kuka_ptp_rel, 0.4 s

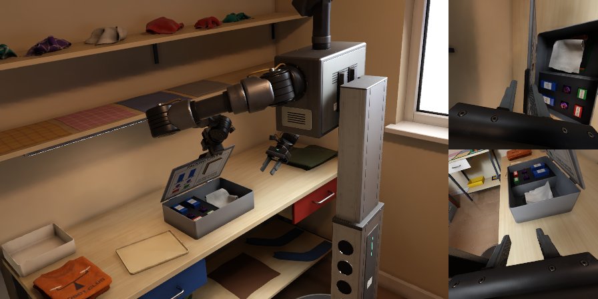R joints 44 47 -99 103 -10 2 38, 377 -110 912, 11 81 -57, 99 -13 0, 50. L joints 75 46 -103 135 -44 -61 40, 479 182 1086, 66 -26 -71, -66 27 -71, 26. Torso joints 934. Base. Camera -684 1385 1746, 62 -70 -36, -77 -64 -7

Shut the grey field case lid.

R: PTP_REL {A1 0.01, A2 0.07, A3 0.00, A4 0.17, A5 0.00, A6 -0.10, A7 -0.01}
L: PTP_REL {A1 -26.16, A2 6.23, A3 13.57, A4 1.62, A5 27.16, A6 -5.56, A7 -38.24}
L: GRIP(25.5)
